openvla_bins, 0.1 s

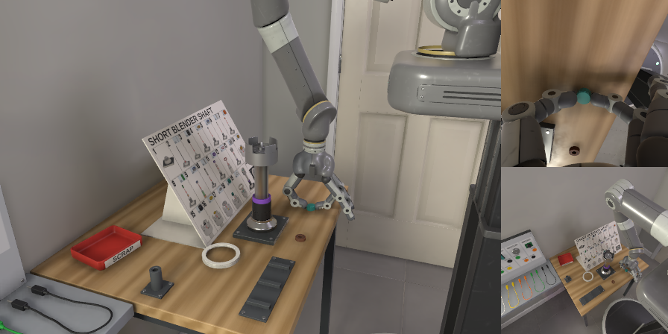R 174 115 1136, 1 93 38, 98 7 -20, 19, tips 0 -23 157, 30 109 169, 0 19 160, -30 108 169. Base. Camera 1326, -1 -93 -38

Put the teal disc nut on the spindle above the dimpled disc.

125 120 124 128 128 128 5 128 128 128 128 126 129 128 127 128 128 126 129 128 128 128
